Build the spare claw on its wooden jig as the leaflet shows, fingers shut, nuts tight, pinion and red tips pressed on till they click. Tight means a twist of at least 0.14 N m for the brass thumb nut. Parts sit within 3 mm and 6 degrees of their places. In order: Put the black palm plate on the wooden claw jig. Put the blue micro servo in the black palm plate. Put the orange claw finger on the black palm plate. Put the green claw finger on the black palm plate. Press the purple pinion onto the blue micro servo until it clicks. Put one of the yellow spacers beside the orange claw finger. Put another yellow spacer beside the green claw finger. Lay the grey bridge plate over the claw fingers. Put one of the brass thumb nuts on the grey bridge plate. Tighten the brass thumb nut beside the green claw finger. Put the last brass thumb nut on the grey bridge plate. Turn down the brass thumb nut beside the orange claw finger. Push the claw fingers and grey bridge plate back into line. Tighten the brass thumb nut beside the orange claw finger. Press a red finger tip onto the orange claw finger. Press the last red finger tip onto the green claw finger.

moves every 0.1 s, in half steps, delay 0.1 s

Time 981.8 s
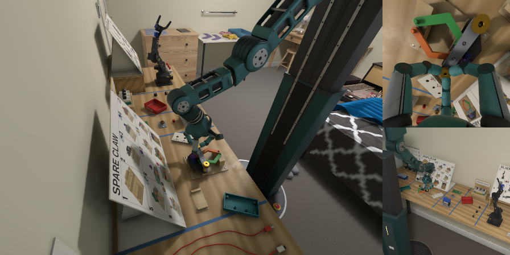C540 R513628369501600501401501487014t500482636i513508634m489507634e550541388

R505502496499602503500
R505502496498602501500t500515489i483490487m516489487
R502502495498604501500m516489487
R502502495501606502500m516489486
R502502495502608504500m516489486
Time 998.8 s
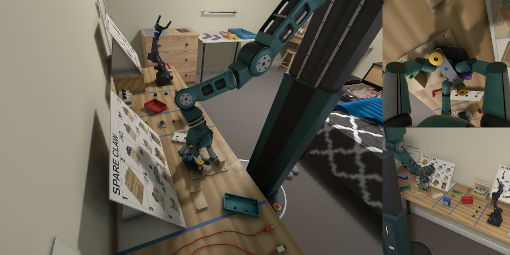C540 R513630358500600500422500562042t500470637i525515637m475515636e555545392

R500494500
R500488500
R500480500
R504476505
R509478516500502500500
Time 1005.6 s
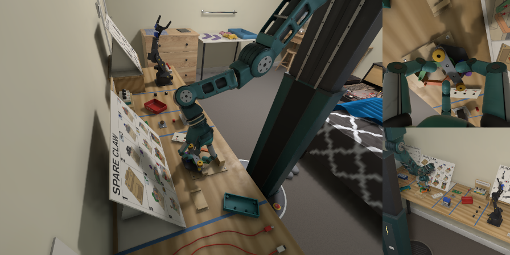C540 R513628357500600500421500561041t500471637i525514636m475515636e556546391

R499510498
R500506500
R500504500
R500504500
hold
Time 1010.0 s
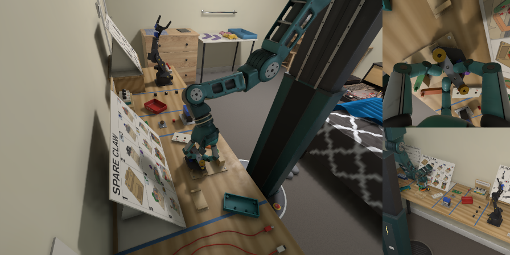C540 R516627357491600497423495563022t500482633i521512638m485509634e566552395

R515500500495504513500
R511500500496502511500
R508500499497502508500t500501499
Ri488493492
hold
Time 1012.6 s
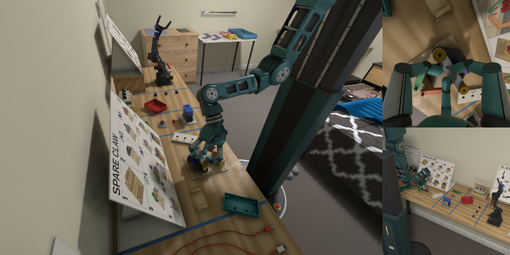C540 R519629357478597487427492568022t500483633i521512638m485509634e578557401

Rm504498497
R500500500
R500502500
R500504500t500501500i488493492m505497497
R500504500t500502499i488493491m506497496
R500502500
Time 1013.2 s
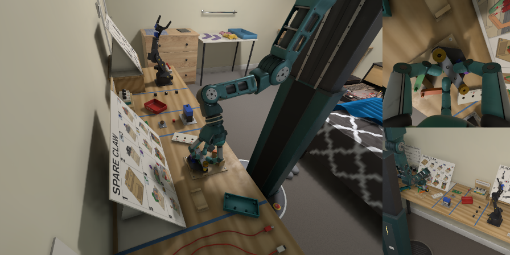C540 R519629357478597487427492568023t500482633i521512638m485509634e578557401

hold
hold
R500502500
Rt500499501i491495494m503498498
Rt500495502i497498497m497502501
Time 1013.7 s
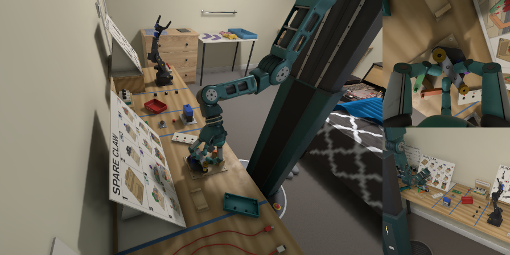C540 R519630357478597487427492568023t500482633i521512638m485509634e578556400

Rt500491503i502501498m492505502
Rt500492503i503502499m491505503
Rm491505503
Rm493504502
Rm494504503
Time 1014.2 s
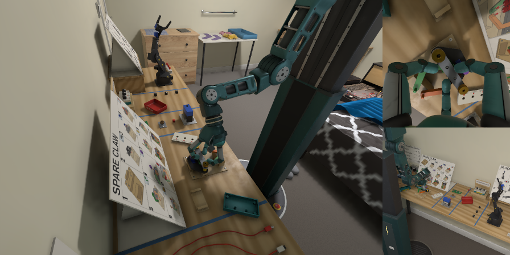C540 R519630357477597487427492568035t500474636i523513636m479512635e578556400

Rt500499501m494503503
R501502502
R501500502m495503503
R501498502
R501494502
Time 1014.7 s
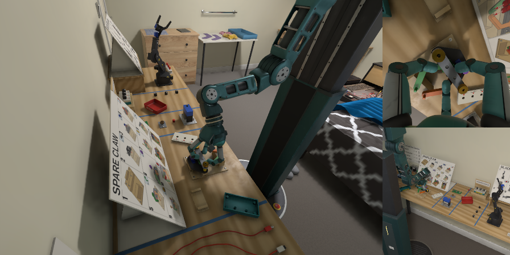C540 R519629357477597487427492568038t500473637i524514636m475514636e578557400

R501484502t500500499
R498476501499502498500m501500500
R497474503502510495500m503498499
R493478510506518489500m504498499
R488488521507526481500m503498499
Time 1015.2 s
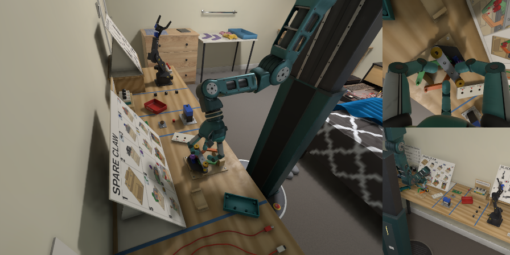C540 R518624358481598490431494573039t500473636i524514636m475515637e578556401

R480496529506532480500
R477502537507536477500
R477502537507536477500
R483502530506526484500
R490502522505514491500
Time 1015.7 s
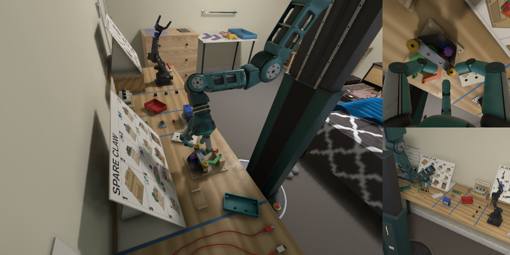C540 R513624367499600499455500589038t500473636i524514636m476514637e569554401

R494502511
hold
R500500500
hold
R500502500t500502500i498499500m503498499
R500508500t500504500i496498500m505497499
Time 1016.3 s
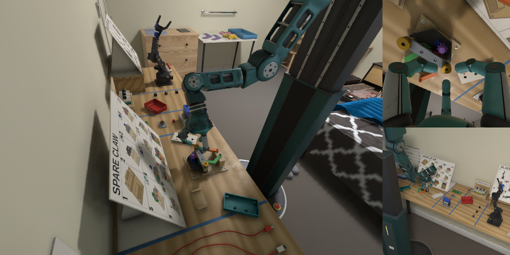C540 R513624369500600500457500590037t500473636i524514636m477513637e568553401

R502514499m505497500
R502516499t500504500i496498500
R500514500t500499500i499499499m501499499
R498510501t500503498i494497497m505497497
R500506500t500499500i499500500m501500500
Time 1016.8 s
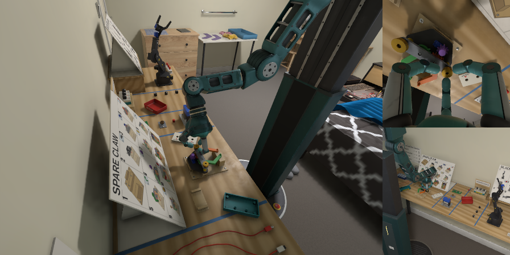C540 R513627369500600500457500590028t500477636i519511636m482511636e567553401

R500504500t500503499i495497498m505497498
Rt500501502i501501502m498501502
Rt500501501
Ri502501502m497502502
Rt500503500i498499501m502499501
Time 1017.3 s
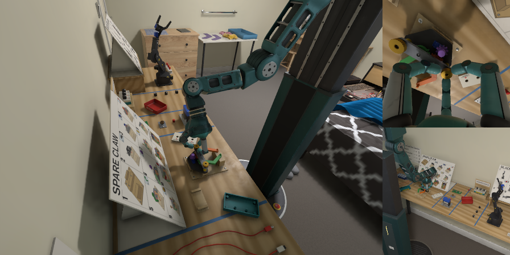C540 R513628369500600500457500590024t500479637i518510637m482510637e567553400

Rt500505500i496497500m504497500
Rt500505500
Rt500505500i499500499m505497499
Rt500502498i496498497m504498497
Rt500507494i488493491m512493491
Rt500511491i481489485m518490485
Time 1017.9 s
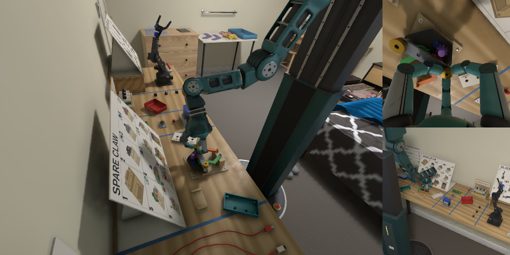C540 R513628369500600500457500590017t500484636i515509636m486508637e567553400

Rt500509493i485491489m514492489
Rt500509494
hold
Rm514492490
Ri485491489
Rt500510493m514492489
R500500500498508501500i484491488m515492489
R500500500498516501500
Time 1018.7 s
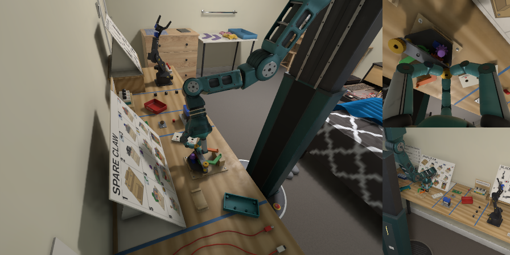C540 R513628369500600500458500591015t500484635i515508636m487508636e567553401

R500500500500530500500i483490488m515491488
R502500499500542500500t500511492i483490487
R500500500500550500500t500512492m517490487
R500500500500554500500t500513491i481489485m518490485
R500500500500556500500i481489485
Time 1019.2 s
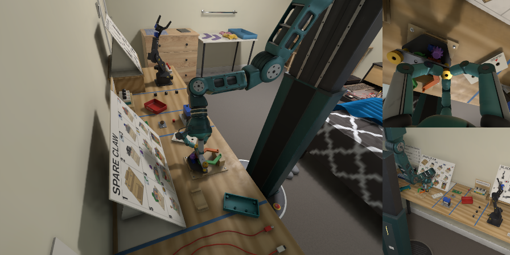C540 R513628369500600500486500599015t500484635i514508636m487508636e572555402

R500500500500556500500
R500500500500556500500
R500500500501556502500
R500500500501552502500
R500500500500548500500
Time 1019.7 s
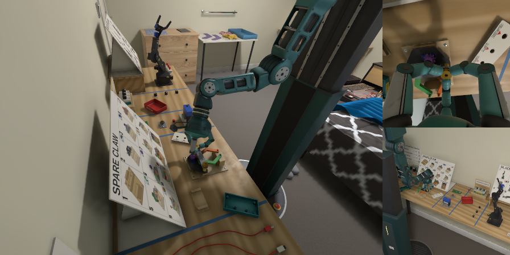C540 R513628369500600500537500593015t500484635i514508635m487508636e581557404

R500500500500540500500
R500500500500528500500
R500500500500516500500
hold
hold
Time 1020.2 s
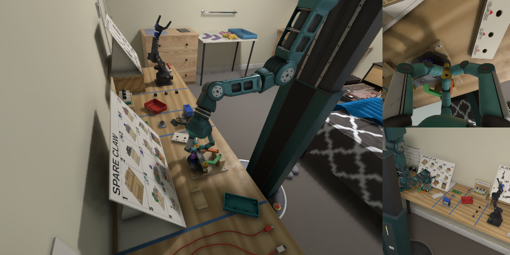C540 R513628369500600500563500578015t500484635i514508636m487508635e585558404

Rt500510493i486491490m514492490
Rt500503498i494497497m505497497
Rt500499500i499500500m500500501
Rt500499500i500500499m499501500
Rt500498499i501500499m499501499
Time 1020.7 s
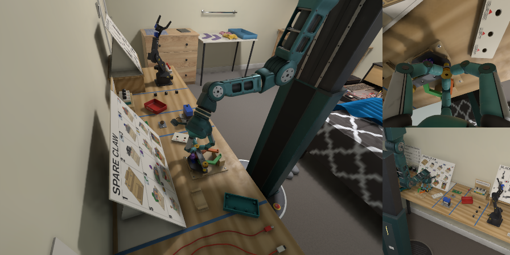C540 R513628369500600500563500577018t500483636i515509637m486508636e585558404

Rt500498499i501501499m499501499
Rt500497499i502501499m498501499
Rt500498500i502501500
Rt500499500
Rt500500501m499501501
Rt500500501
Rm499501501
hold
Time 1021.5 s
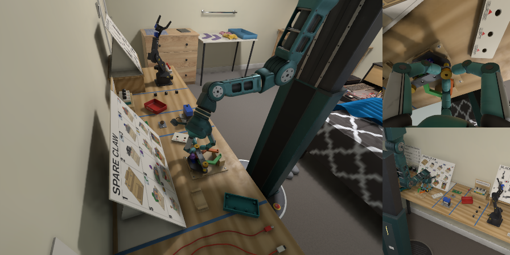C540 R513628369500600500564500577024t500479636i518510636m482510636e585558404

hold
R500494500
R500486500
R500478500t500499500
R501470502499500503500
R497454508495504518500
R493438514491508533500
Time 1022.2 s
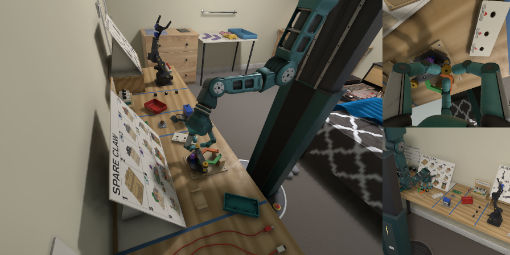C540 R513624369499600500564501577025t500479636i518510636m482510636e586558404

R488414523486512537500
R485392529486514537500
R480384529487512534500
R477384528486512533500
R477384528484512533500
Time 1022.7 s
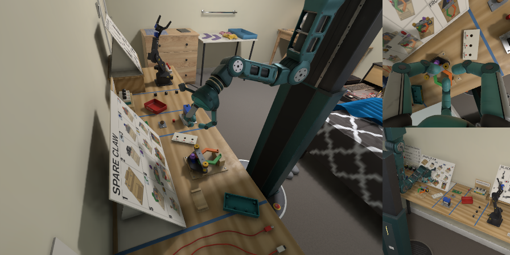C540 R508596375465593489566533568025t500478636i518510636m482510636e603560410

R480390529483512536500
R487418524485510535500
R490450516488508532500
R493478510491504519500
R497494503
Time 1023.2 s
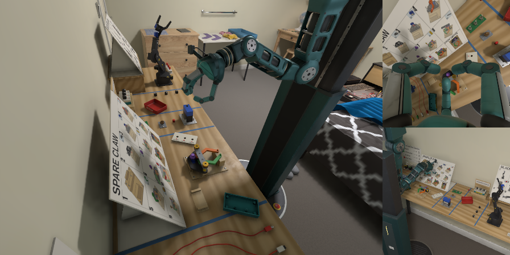C540 R503575380440578483558558557025t500478636i518510636m482510636e611559411

hold
hold
hold
hold
hold
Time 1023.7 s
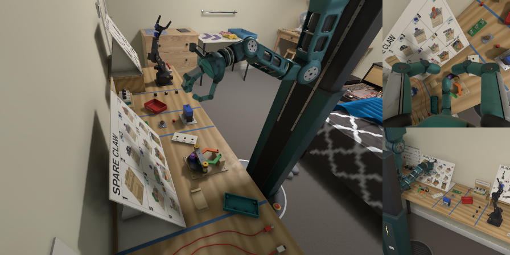C540 R503574381437576482557561555025t500478636i518510636m482510636e612559411

hold
R500500500
hold
hold
B502500496
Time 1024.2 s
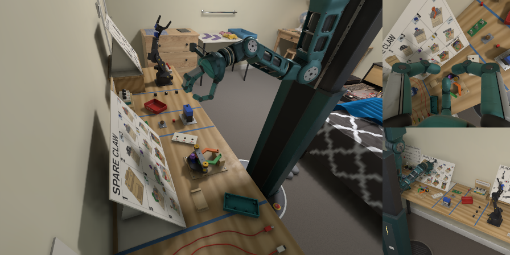C540 R503574381437576482557561555025t500478636i518510636m482510636e612559411

B507500485
B514500469
R496502500 B520499454
R494504501500502500500 B525499442
B529498436
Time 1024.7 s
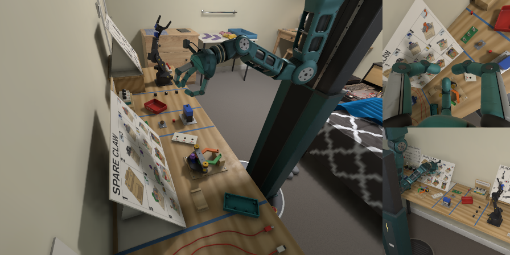C540 R494573391435576489563561549025t500478636i518510636m482510636e606559409

B531498432
B530498433
B527499440
B523499450
B517499461
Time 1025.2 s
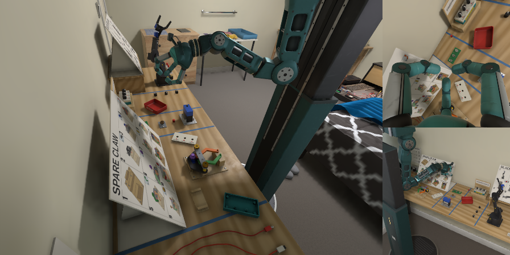C540 R474574418435576506573561531025t500478636i518510636m482510636e588559407

B510500476
R504498498
hold
hold
R502498499
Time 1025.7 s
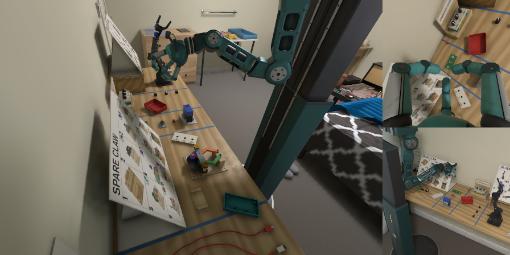C540 R473574423435576509574561528025t500478636i518510636m482510636e585559407

hold
hold
hold
hold
hold
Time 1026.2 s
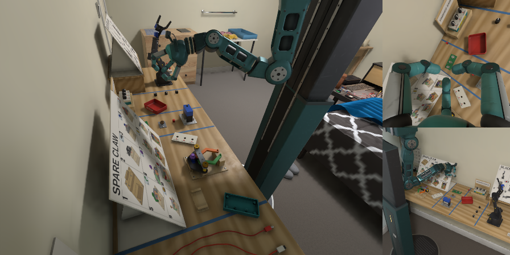C540 R473574423435576509574561527025t500478636i518510636m482510636e585559407

R500504500
R500516500e500516500
R500530500e500532500
R500542500e500542500
R500550500e502542499
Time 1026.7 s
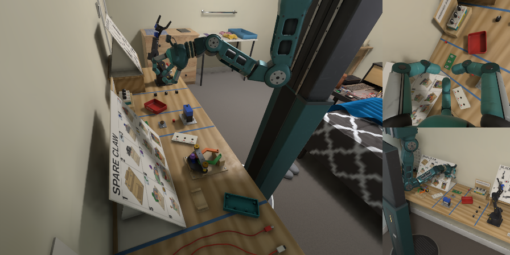C540 R473578423435576509574561527025t500478636i518510636m482510636e585562407

R500552500e502542499
R500546500e500542500
R500540500e500542500
R500540500e500542500
R500540500e500542500
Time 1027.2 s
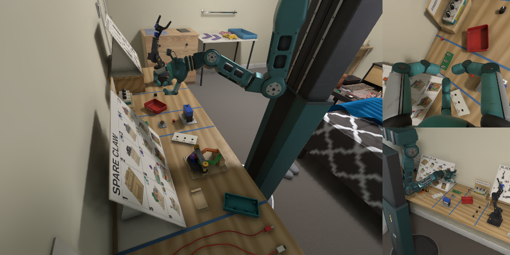C540 R473592423435576509574561527025t500478636i518510636m482510636e585576407

R500542500e500542500
R500542500e500542500
R500544500e500542500
R500542500e500542500
R500540500e498542501
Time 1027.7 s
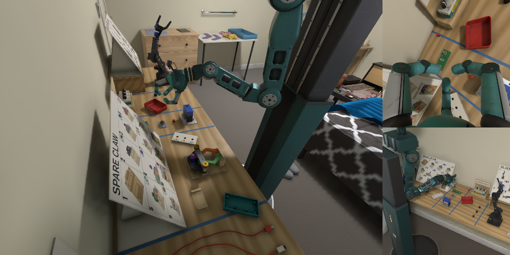C540 R473603423435576509574561527025t500478636i518510636m482510636e586585407

R500538500e498542501
R500532500e498542501
R500522500e496536502
hold
hold
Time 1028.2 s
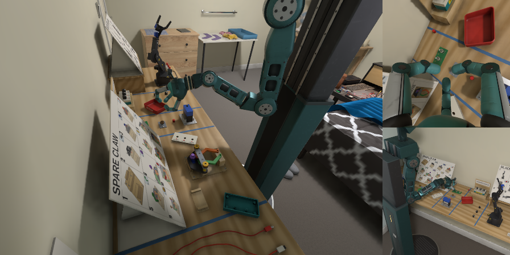C540 R473611423435576509574561527025t500478636i518510636m482510636e585596407

hold
hold
R500502500
R500502500499500498500
R503504501498500486500
R508510503495502469500
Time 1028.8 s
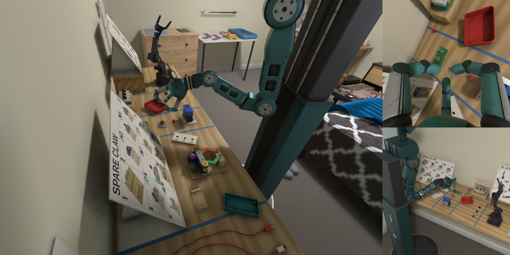C540 R473612423438578508577558527025t500478636i518510636m482510636e583596407

R518526510491504456500
R527540516490506445500
R534552517489508437500
R537558518489510437500
R528556514493508450500
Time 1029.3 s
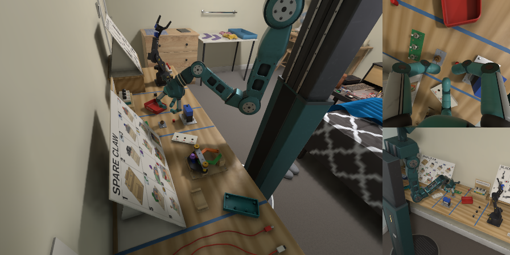C540 R482624426484599502597515518025t500478636i518510636m482510636e566597412

R519548507496504467500
R510532502498502481500
R503514501
hold
hold
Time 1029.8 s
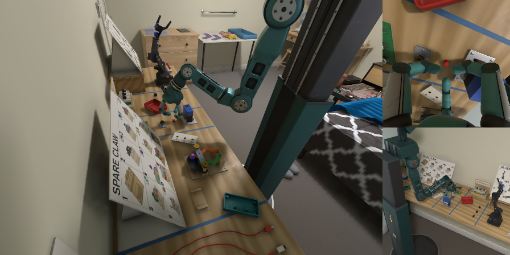C540 R485631427500600500599500516025t500478636i518510636m482510636e561596413

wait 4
R497500499
hold
hold
hold
R501508502t500501500m501500500
R503516501t500504498i495497497m506497497
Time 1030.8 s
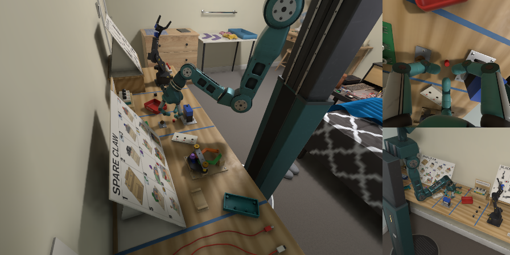C540 R484631427500600500599500516025t500478636i518510636m482510636e561596413

R503520501t500502500i499499500m502499500
R500520500t500503499i496497498m505497498
R500526500t500508496i490494494m510494493
R500534500t500500501i500500501m501499500
R500528500t500504499i495497498m505497498
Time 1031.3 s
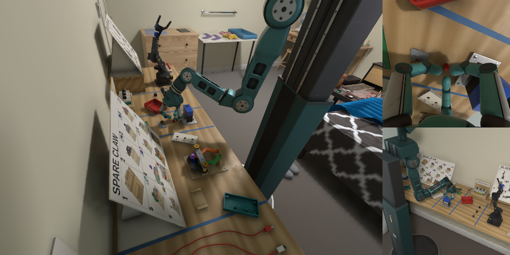C540 R485637428500600500599500516009t500485633i511506632m490506632e564597412

R500518500t500496503i506503505m493504505
Rm493504505
Rt500497502i505503503m491505507
Rm491505508
Rm490506508
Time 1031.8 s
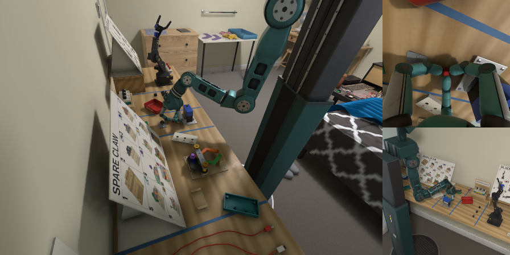C540 R485640428500600500599500516015t500482636i515509636m489506631e564597412

R502510499m489506509
R504514498m489507510
R504518498499500498500m488507511
hold
Rm487508513
